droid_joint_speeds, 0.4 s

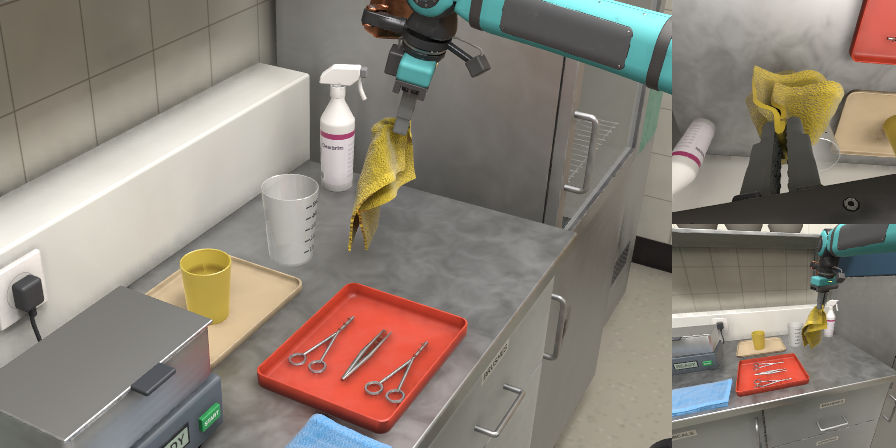R joints 5 -13 98 1 82 -23, 559 -44 247, 22 0 -97, -29 95 -7, 7. Camera -27 1155 829, 44 -75 -49, -86 -51 1

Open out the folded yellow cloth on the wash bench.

[-0.15, 0.07, -0.09, -0.05, -0.07, 0.02, 0.94]
